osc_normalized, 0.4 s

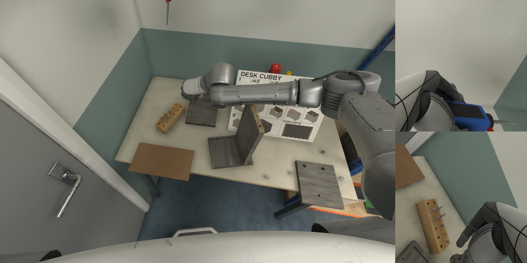R 703 -36 992, 42 -7 -91, 20 98 1, 5, tips 16 35 135, 17 66 135, 7 47 81, -11 44 71. L 811 13 1396, 27 60 -75, -96 21 -18, 35, tips 14 -24 133, 24 -75 136, 7 -75 136, -12 -71 131. Base. Head -5 56. Camera 130 -8 1586, 55 -5 -83, -9 -100 0

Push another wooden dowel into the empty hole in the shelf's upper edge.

[0.286, 0.381, -0.312, -0.008, 0.015, -0.150, 0.90, 0.000, 0.000, 0.000, 0.000, 0.000, 0.000, 0.000, 0.000, 0.000, 0.000, 0.000, 0.000, -0.002, 0.000, 0.001, 0.000, 0.000, 0.000, 0.61, 0.000, 0.000, 0.000, 0.000, 0.000, 0.000, 0.000, 0.000, 0.000, 0.000, 0.000, 0.000, 0.000, 0.000, 0.000, 0.000, 0.000]
